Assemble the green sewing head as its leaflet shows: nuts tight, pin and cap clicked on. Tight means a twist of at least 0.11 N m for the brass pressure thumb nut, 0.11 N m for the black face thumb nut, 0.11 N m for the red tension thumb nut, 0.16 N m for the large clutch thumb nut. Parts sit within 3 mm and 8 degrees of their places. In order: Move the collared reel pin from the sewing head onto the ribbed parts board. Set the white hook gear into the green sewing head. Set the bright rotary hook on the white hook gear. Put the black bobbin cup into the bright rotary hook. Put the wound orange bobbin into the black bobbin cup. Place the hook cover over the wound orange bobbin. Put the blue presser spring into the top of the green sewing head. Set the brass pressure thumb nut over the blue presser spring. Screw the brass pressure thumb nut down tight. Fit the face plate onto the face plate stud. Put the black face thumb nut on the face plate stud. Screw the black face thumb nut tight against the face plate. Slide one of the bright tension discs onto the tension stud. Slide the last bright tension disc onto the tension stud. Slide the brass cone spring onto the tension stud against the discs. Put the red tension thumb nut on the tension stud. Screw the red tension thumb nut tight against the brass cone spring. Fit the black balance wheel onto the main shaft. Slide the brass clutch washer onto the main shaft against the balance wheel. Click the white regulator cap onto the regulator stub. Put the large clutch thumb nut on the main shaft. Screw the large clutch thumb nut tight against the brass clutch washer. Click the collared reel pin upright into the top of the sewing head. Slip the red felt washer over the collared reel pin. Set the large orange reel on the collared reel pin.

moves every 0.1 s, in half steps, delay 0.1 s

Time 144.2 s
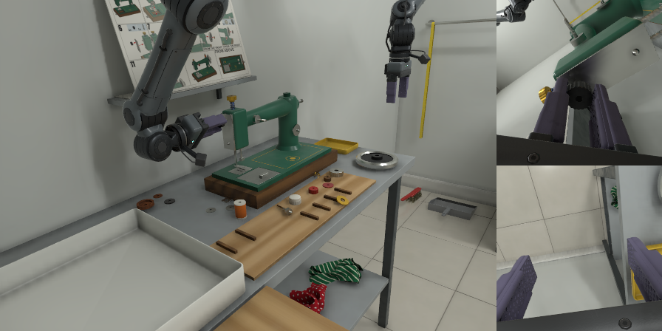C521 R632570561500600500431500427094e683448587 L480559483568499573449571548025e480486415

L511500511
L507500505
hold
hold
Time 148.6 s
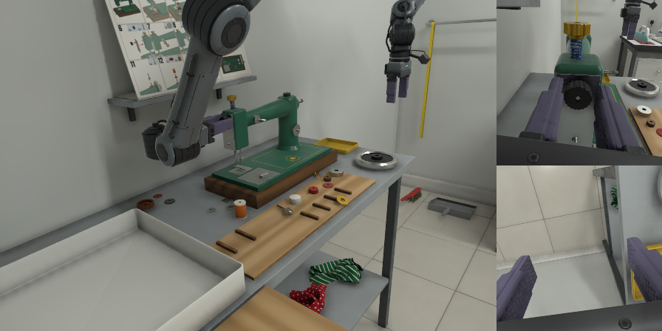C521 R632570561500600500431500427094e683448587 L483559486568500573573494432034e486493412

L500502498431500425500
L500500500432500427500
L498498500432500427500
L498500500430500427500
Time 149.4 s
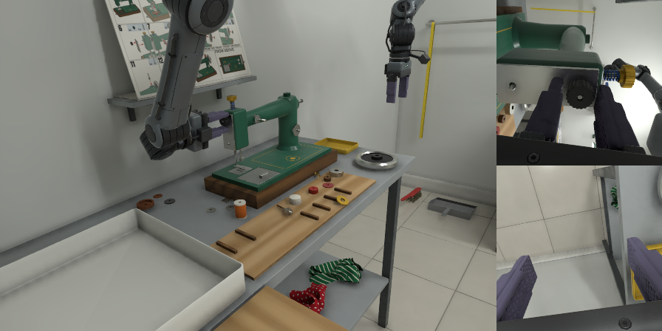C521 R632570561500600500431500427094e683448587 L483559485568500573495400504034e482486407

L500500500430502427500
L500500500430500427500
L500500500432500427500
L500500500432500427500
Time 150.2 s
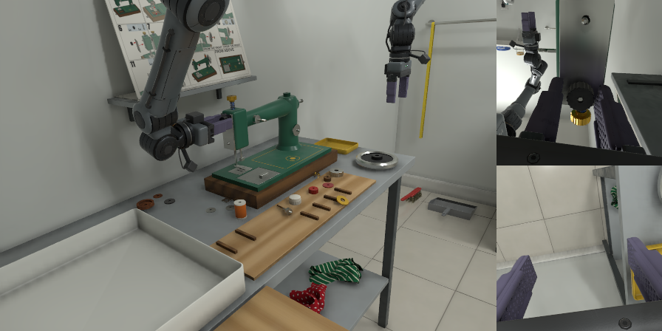C521 R632570561500600500431500427094e683448587 L482559485568500573427507568034e481485411

L500500502432502427500e498508538
L500500502431500425500
L502500500431500425500
L502500498432502427500
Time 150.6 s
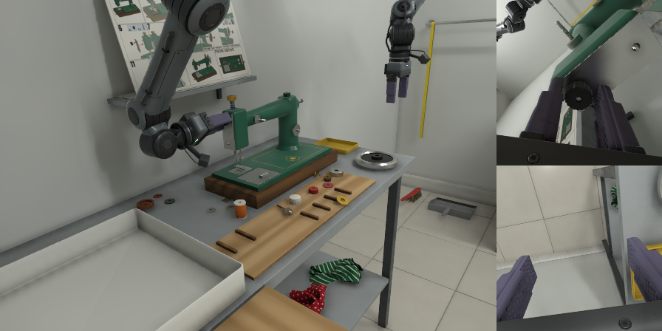C521 R632570561500600500431500427094e683448587 L482559486568499574452575545034e480487418

L500500500436502433500
L500500502461500458500
L502500500486500485500
hold
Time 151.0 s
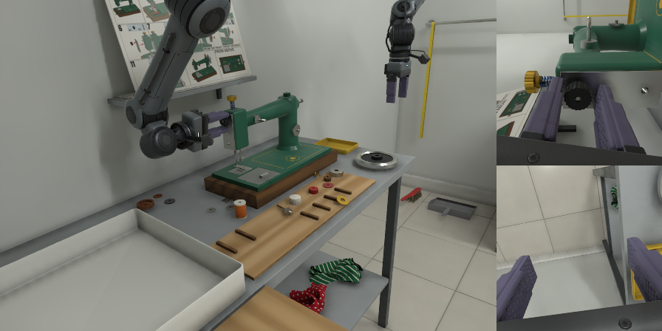C521 R632570561500600500431500427094e683448587 L482559486568500574488599512034e480488423

L498500500500500502494
hold
hold
L502500500502500500494
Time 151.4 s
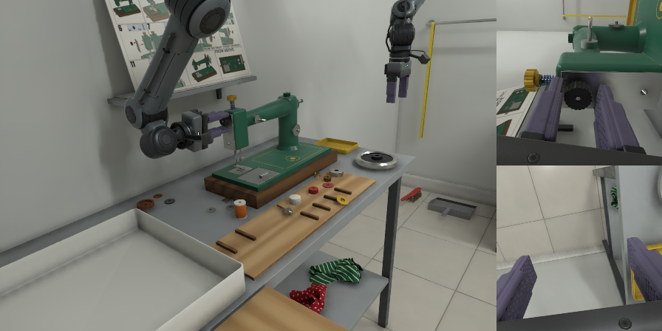C521 R632570561500600500431500427094e683448587 L482559486568500574488599511028e480488423

hold
L502502500500500500494
hold
hold
L502502500505502506500
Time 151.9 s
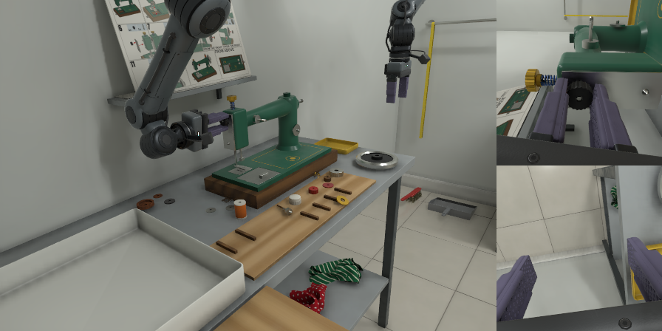C521 R632570561500600500431500427094e683448587 L482558486568500574488599512025e480488423

L502502500530502531500
L502502500555500560500
L502502498568500573500
L502502498571500575500
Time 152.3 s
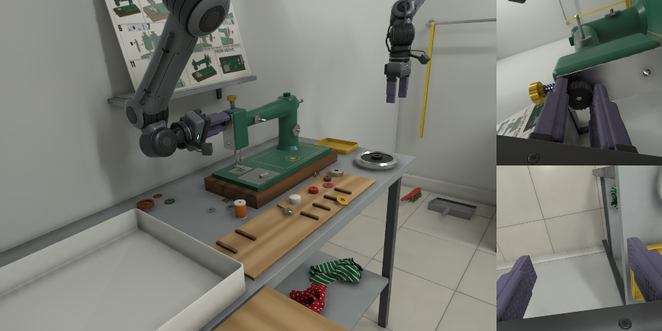C521 R632570561500600500431500427094e683448587 L482558486568499573454577544025e480487418

L502502498571500575500
L502502498571500577500
L502502498571500577500
L502502498571500577500
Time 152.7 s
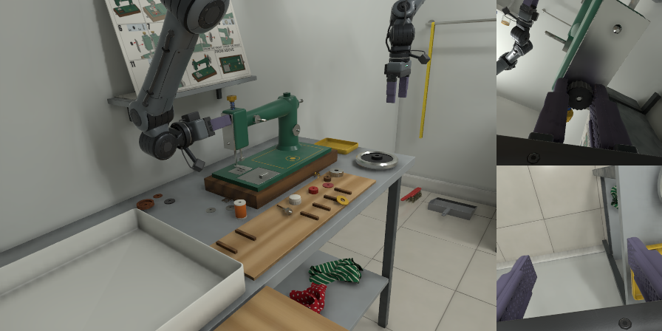C521 R632570561500600500431500427094e683448587 L482558486569499573428510568025e480485411

L502502498571500575500
L502502498571500575500
L502502498571500577500
L502502498571500575500
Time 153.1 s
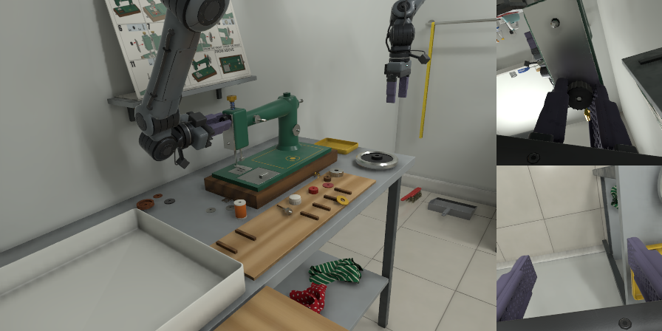C521 R632570561500600500431500427094e683448587 L482558486569499572440444557025e481485409

L502502498571498575500
L502502498571498577500
L502502498571500577500
L502502498571500575500
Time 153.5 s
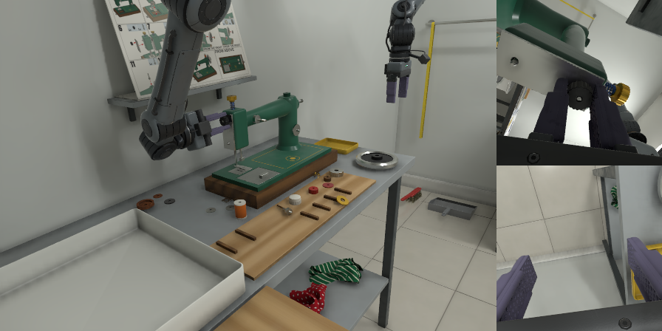C521 R632570561500600500431500427094e683448587 L482558486569500573493400506025e482485408

L502502498571500575500
L502502498571500577500
L502502498571500575500
L502502498571500575500
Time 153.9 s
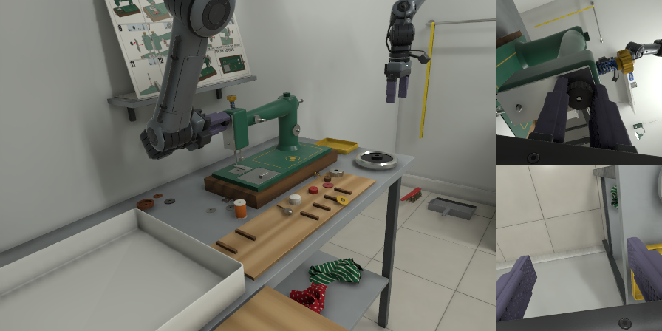C521 R632570561500600500431500427094e683448587 L482558486568500573541417462025e483487409

L502502498571500577500
L502502498571500577500
L502502498571500577500e516522514
L502502498569500575500
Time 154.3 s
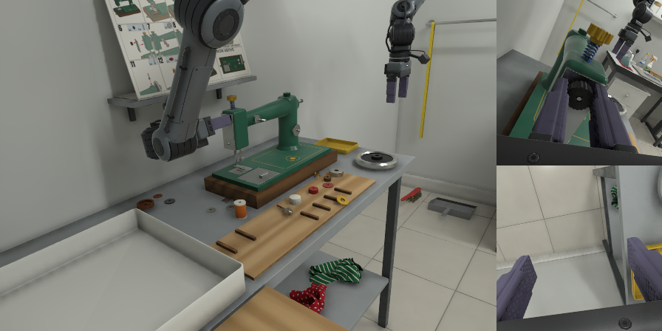C521 R632570561500600500431500427094e683448587 L482558486568500573573491432025e487493412

L502502500569500575500
L502502500571500577500
L502502500571500577500
L502502500566500569500
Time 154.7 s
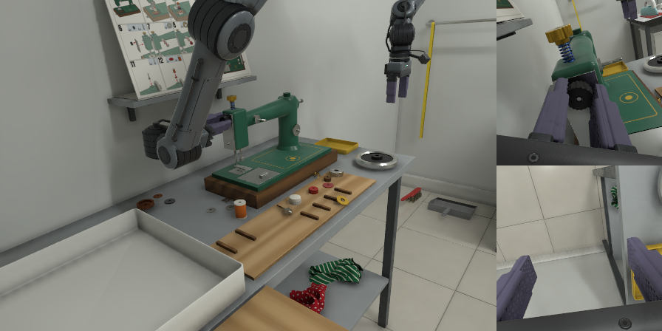C521 R632570561500600500431500427094e683448587 L482558486568500573556564447025e492499417

L502502498541500544500
hold
hold
hold
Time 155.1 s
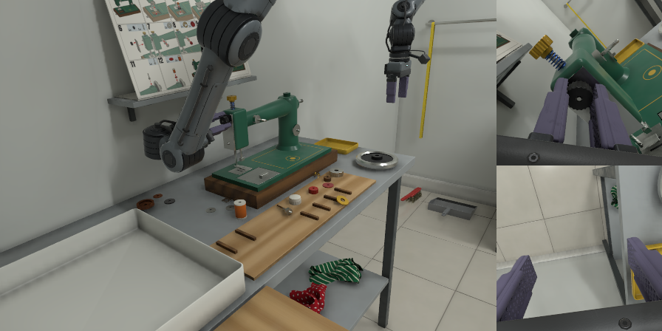C521 R632570561500600500431500427094e683448587 L482558486568500573543582461025e494501418

L502502498500500500510
L502502498500500500509
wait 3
L500502500
L498500502496500496500
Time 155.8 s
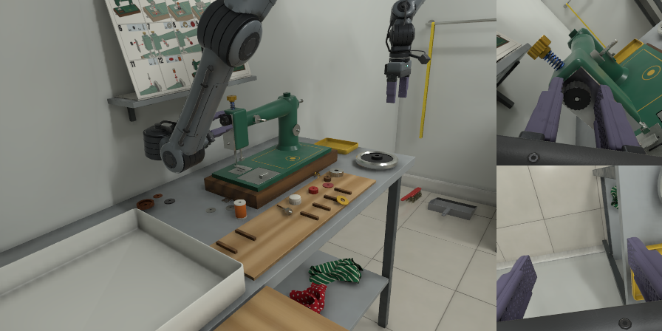C521 R632570560500600500431500427094e683448587 L483559485568500573543581460034e494502418

L500498502470500469500
L500500500443500440500e478476480
L498500498432500429500
L498500498432500427500
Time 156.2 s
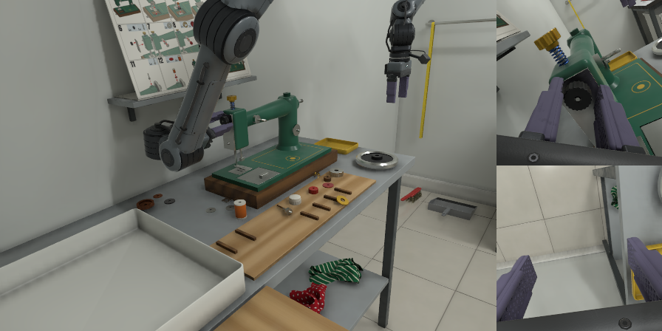C521 R632570561500600500431500427094e683448587 L483559486568500573563550441034e490497415

L500500500431500425500
L502500500429500425500
L500500500430500427500
L498500500430500427500
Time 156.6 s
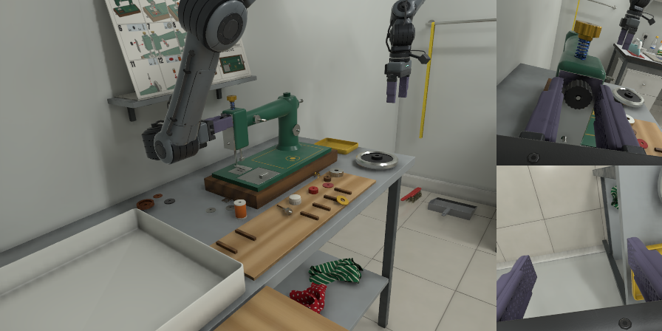C521 R632570561500600500431500427094e683448587 L483559486568500573570474434034e485492411

L500500500430500427500
L500500500430500427500
L500500498432500427500
L498500500432500427500
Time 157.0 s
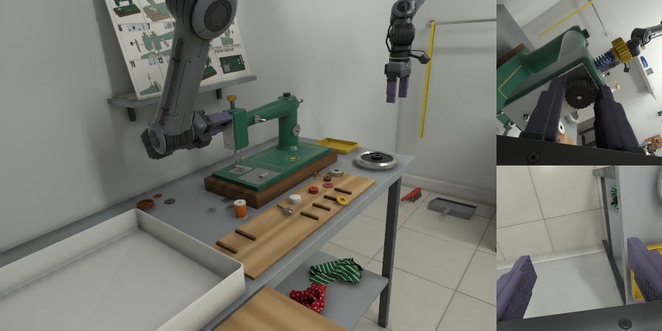C521 R632570561500600500431500427094e683448587 L483559486569500573536413466034e483487409

L500500500430500427500
L500500500430500427500
L498500500430500427500
L500500500432500427500
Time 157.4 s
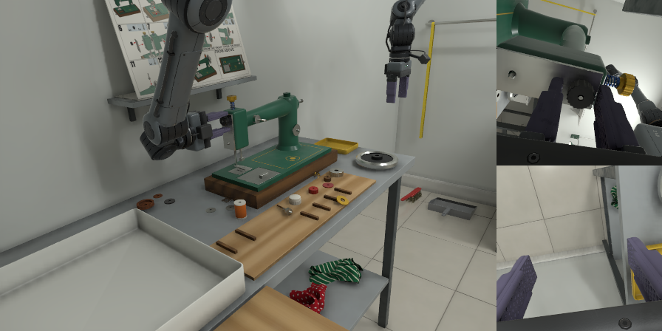C521 R632570561500600500431500427094e683448587 L483559486569500573488401511034e482485408

L500500500432500427500
L502500500429500425500
L500500502432500427500
L500500500432500427500
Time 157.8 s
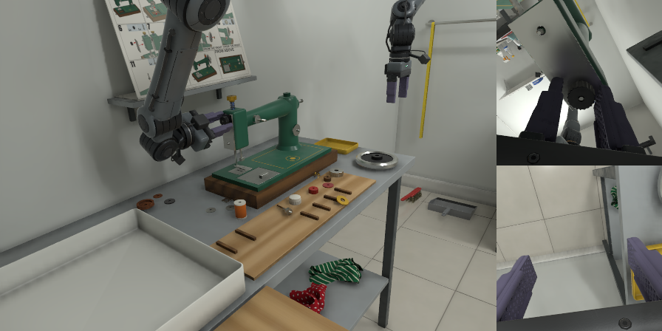C521 R632570561500600500431500427094e683448587 L483559486568500573437450559034e481485409

L500500500429502425500
L498500500431502425500
L500500502432500427500
L502500500432500427500
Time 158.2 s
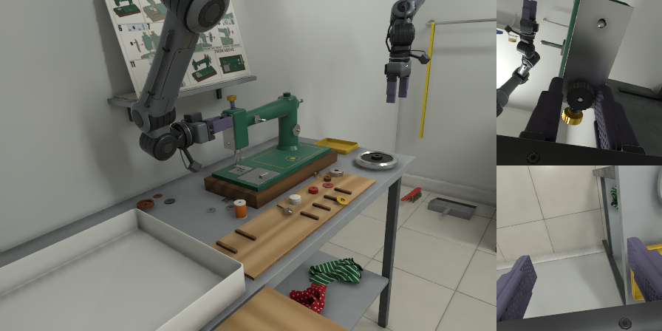C521 R632570561500600500431500427094e683448587 L482559486568499573430526566034e480486412

L500500498432500427500
L500500500432502427500
L500500502431502425500
L500500502436500431500
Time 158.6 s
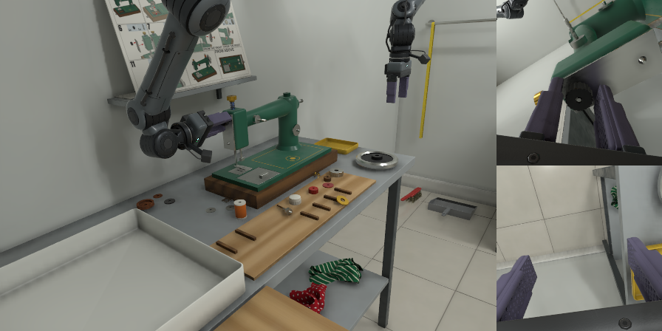C521 R632570561500600500431500427094e683448587 L482559485568500573457581540034e480487417

L500500500461500458500
L500500498486500485500
L502500500
L502500500500502502494
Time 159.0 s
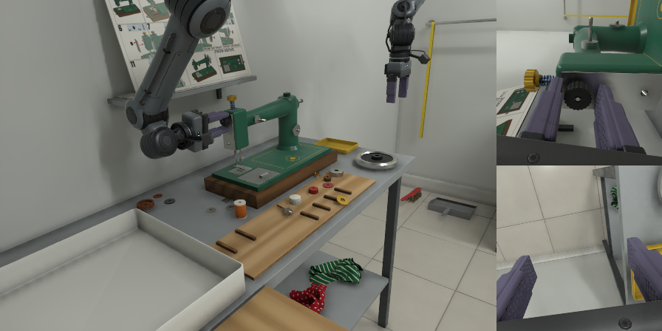C521 R632570561500600500431500427094e683448587 L482559486568500574488599511034e480488422

L500500500
hold
hold
L500500500500500500494
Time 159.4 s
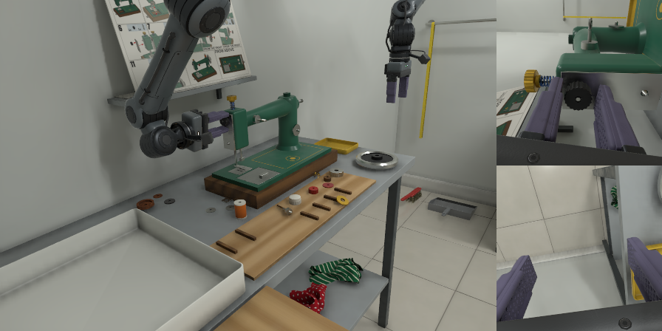C521 R632570561500600500431500427094e683448587 L482559486568500573488599511028e480487422

hold
L500502500500500500494
hold
L500502500505500506500
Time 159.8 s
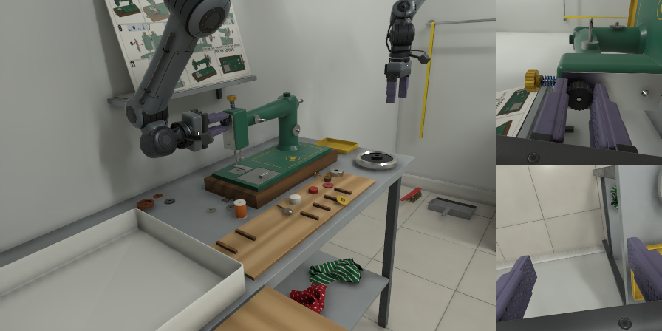C521 R632570561500600500431500427094e683448587 L482558486568500573488599512025e480487422

L500502500530500533500
L502502500557500560500
L502502500568500573500
L502502500571500575500
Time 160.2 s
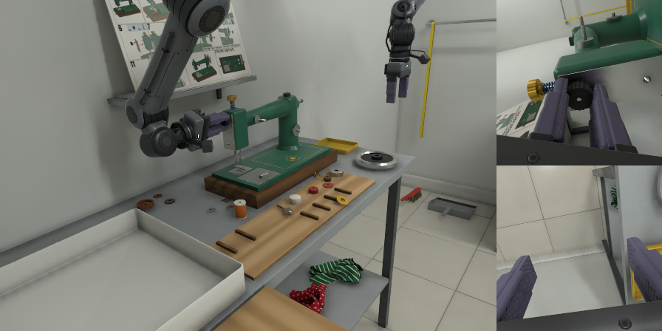C521 R632570560500600500431500427094e683448587 L482559486568500573460583538025e480487417

L502502500571500575500
L502500500571500575500
L502500500571500575500
L502500500571500575500
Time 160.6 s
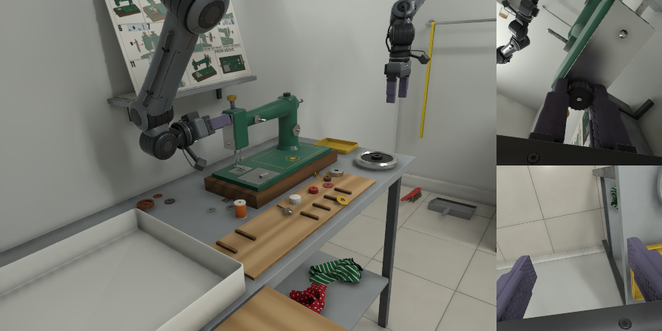C521 R632570561500600500431500427094e683448587 L482559486568500573429520567025e480485411

L502500500571500575500
L502500500571500575500
L502500498571500575500
L504500498571500577500
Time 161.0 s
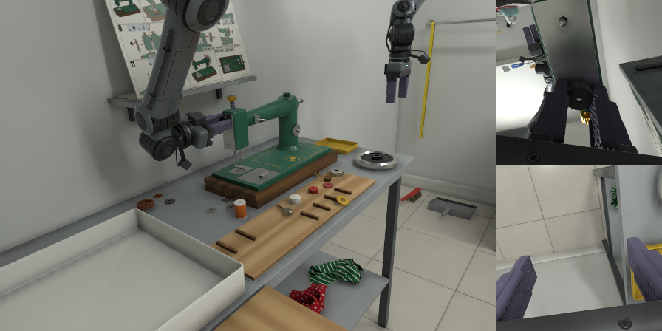C521 R632570561500600500431500427094e683448587 L482559486569500573436453561025e481485409

L504502498571500577500
L504502498571502575500
L504502498571502575500
L504502498571500575500
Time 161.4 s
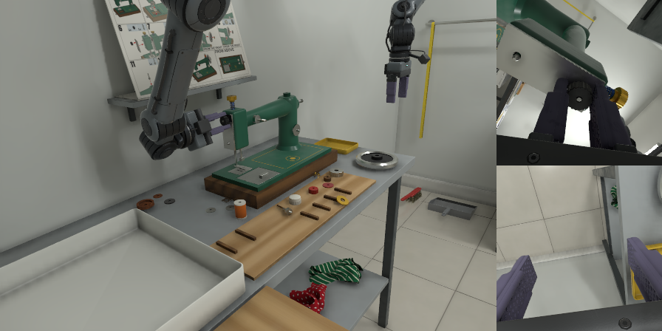C521 R632570561500600500431500427094e683448587 L482558486569500573486402513025e482485408

L504502498571500575500
L504502498571502575500
L504502498571502575500
L504504498571500575500
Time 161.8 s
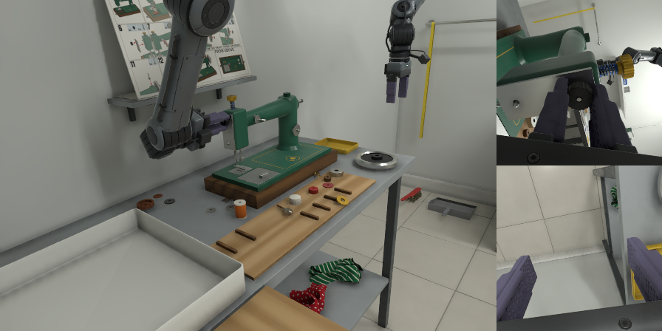C521 R632570561500600500431500427094e683448587 L482558486568500573541417462025e483488409

L504504498571500575500e511518511
L504504498569500575500
L502504498569500575500
L502504500569500577500
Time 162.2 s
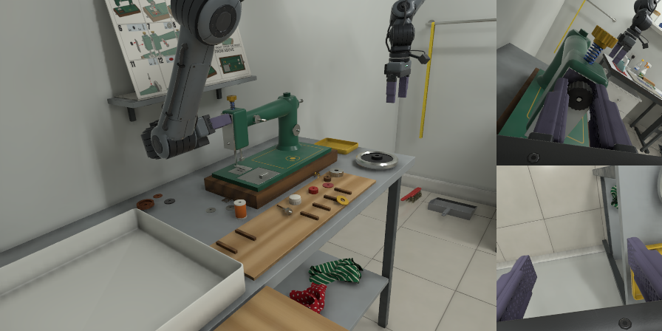C521 R632570561500600500431500427094e683448587 L482558486568500573570471435025e485492411

L502504500569500577500
L502504500571500577500
L502504500571500575500
L502504500564500569500
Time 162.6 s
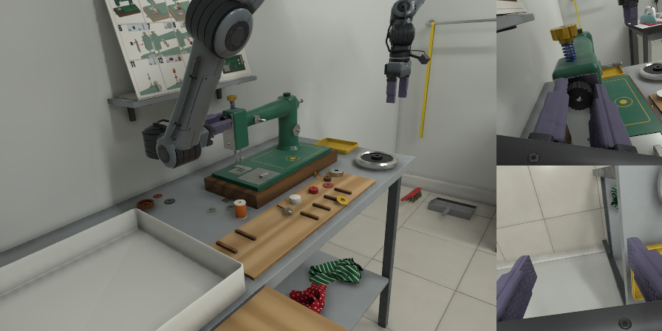C521 R632570561500600500431500427094e683448587 L483558486568500573561556444025e492500417

L502504500539500544500
L502504500514500517500
hold
hold
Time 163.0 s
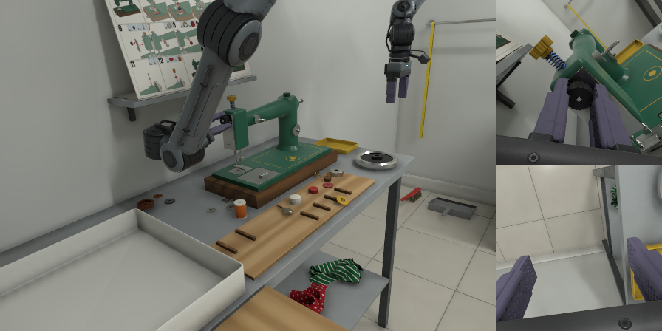C521 R632570561500600500431500427094e683448587 L483558486568499573542582461025e494501418

L502504500498500500510
L502504500498500500509
hold
hold
L500500500493500495500
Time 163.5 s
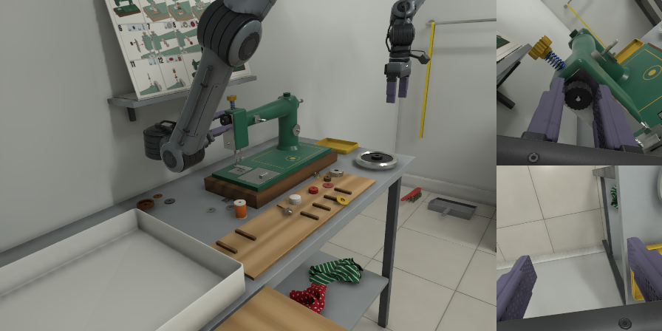C521 R632570561500600500431500427094e683448587 L483559486568500573542582461035e494502418

L498498500470500469500
L498500498443500442500
L500500498432500429500e473472479
L500500500431500425500
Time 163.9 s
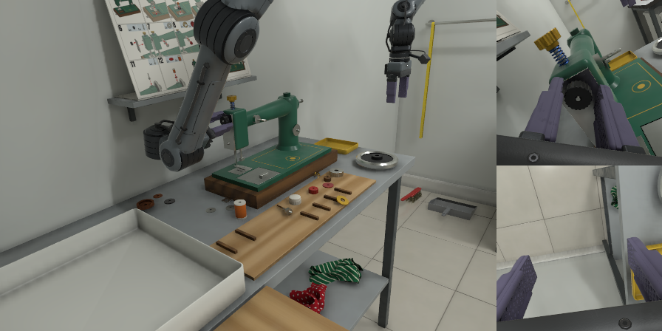C521 R632570561500600500431500427094e683448587 L483559486568501573563551441034e490498416

L500500500429500425500
L500500500430500427500
L498500498430500427500
L500502498430500427500
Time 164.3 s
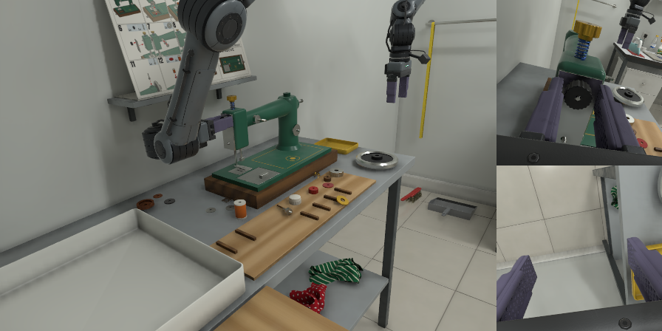C521 R632570561500600500431500427094e683448587 L483559486569500573570474434034e485492412

L500500500432498427500
L500500500432498427500
L500500500430500427500
L498500500432500427500
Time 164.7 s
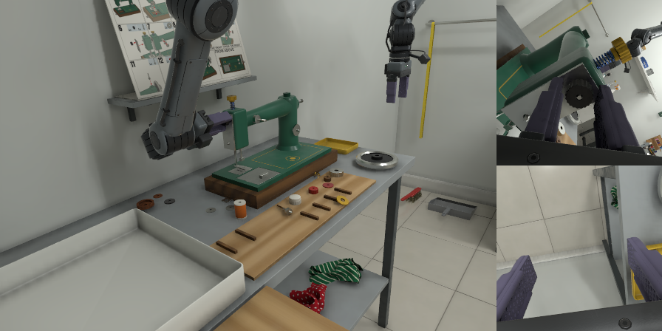C521 R632570561500600500431500427094e683448587 L483559486568500573537414466034e483487409

L498500500432500427500
L502500500429500425500
L500500500430500427500
L500500500432502427500
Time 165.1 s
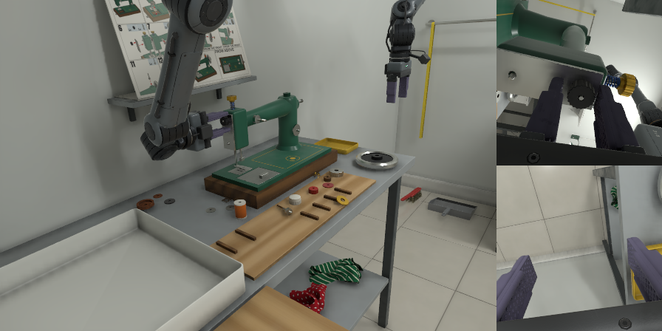C521 R632570561500600500431500427094e683448587 L483559486568500573481403518034e481485407

L500500500431500425500
L500500500429500425500
L500500500430500427500
L498500502432500427500
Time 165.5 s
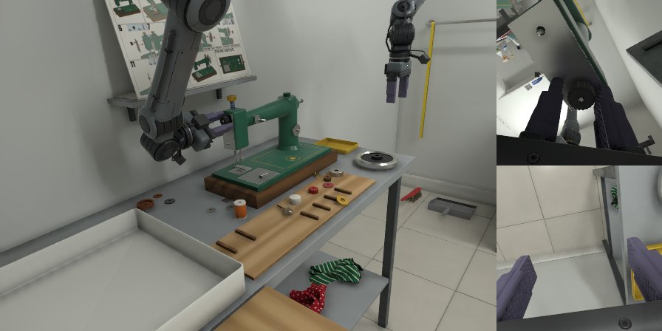C521 R632570561500600500431500427094e683448587 L483559486568500573440442556034e481485408

L500500500432502427500
L500500500432502427500
L500500500432500427500
L502500500431500425500
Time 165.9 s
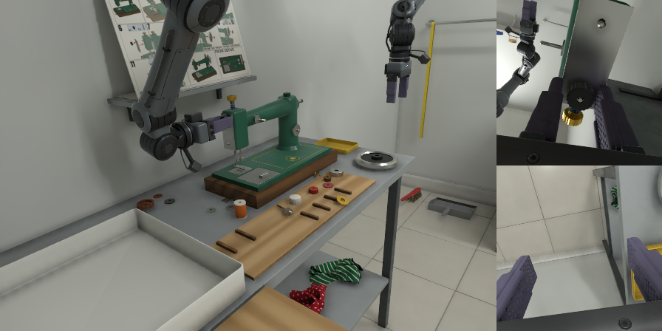C521 R632570561500600500431500427094e683448587 L483559486568500573429525566034e481486412

L500500500431500425500
L500500502432502427500e496506541
L500500500430502427500
L500500502436500433500
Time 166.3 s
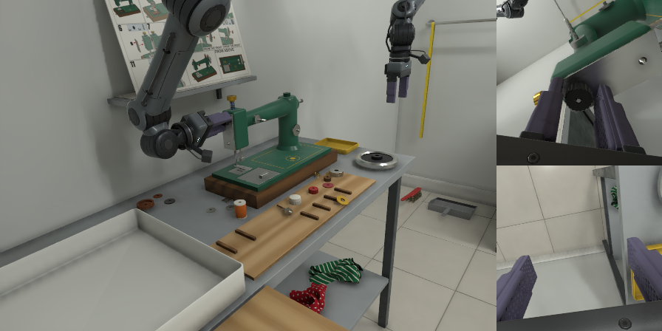C521 R632570561500600500431500427094e683448587 L483559486568500573463586534034e480487419

L500500500461500458500
hold
hold
L500500500500500500494
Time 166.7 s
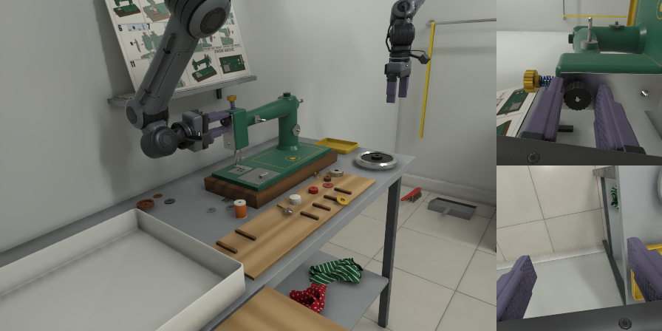C521 R632570561500600500431500427094e683448587 L483559486568500573488599512034e480488422

hold
hold
hold
hold
L500500500500500500494
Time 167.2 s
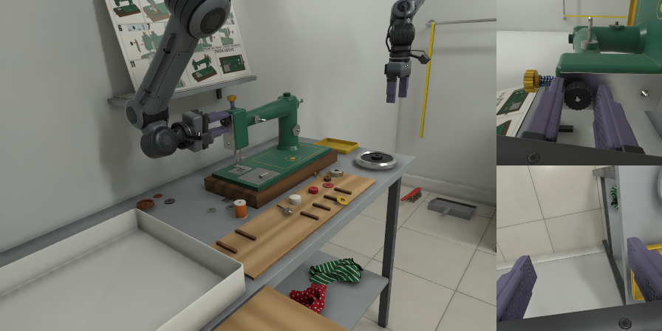C521 R632570561500600500431500427094e683448587 L483559486568500573488599511028e480488422

hold
L502502500500500500494
hold
hold
L502502500505500506500
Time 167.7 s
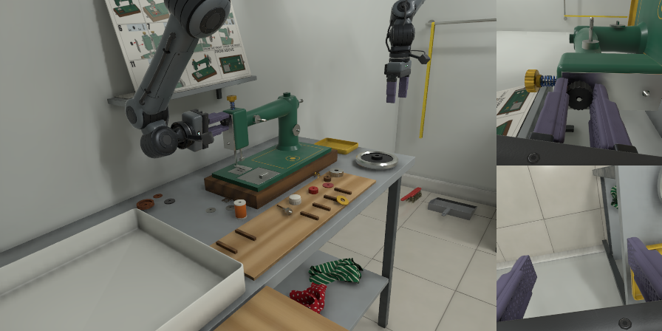C521 R632570561500600500431500427094e683448587 L483558486568500573488599512024e480488422

L502502500530500533500
L502502500557500560500
L502502500568500573500
L502502500569500575500
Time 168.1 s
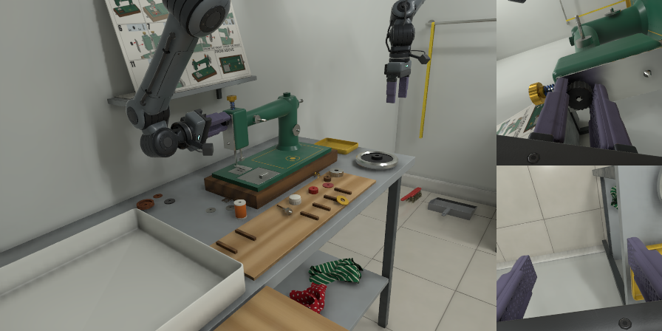C521 R632570560500600500431500427094e683448587 L483558486568499573454577544024e480487417

L502502500569500575500
L502502500571500577500
L502502500571500577500
L502502500569500575500
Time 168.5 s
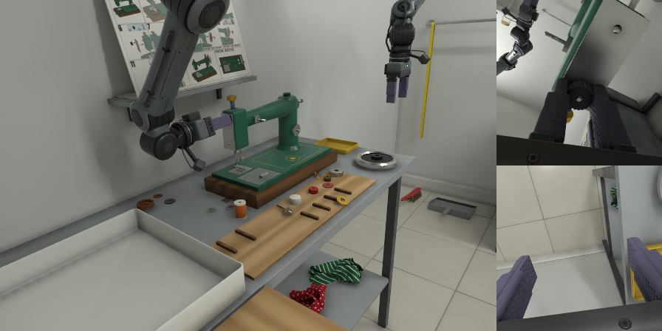C521 R632570560500600500431500427094e683448587 L483559486569499573428509568024e481485411

L502502500569500575500
L502502498571500575500
L502502498571500575500
L502502498569500575500
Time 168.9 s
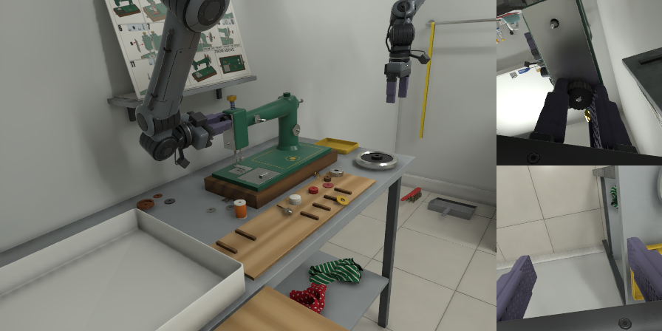C521 R632570561500600500431500427094e683448587 L483559486569499573444436553024e481485408

L502502498569500575500
L502502498569500575500
L502502498571500575500
L504502498571500575500
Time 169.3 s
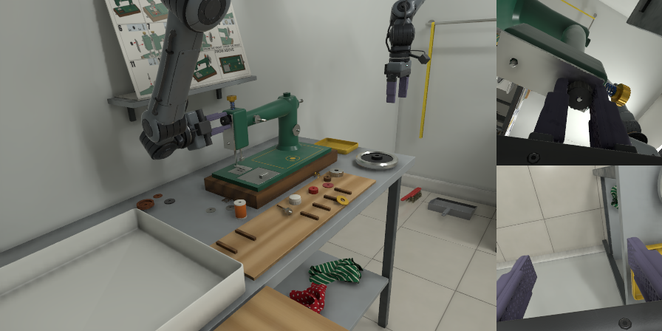C521 R632570561500600500431500427094e683448587 L482558486569500573487402513024e481485408

L504502498568500573500
L504502498568500573500
L502502498571500575500
L502502498571500575500
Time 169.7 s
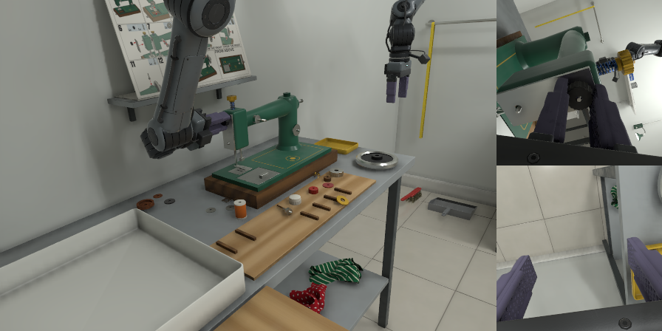C521 R632570561500600500431500427094e683448587 L483558486568500573547423456024e483489409

L502502498569500575500
L502504498569502575500e512520515
L502504498569502575500
L502502500569500575500
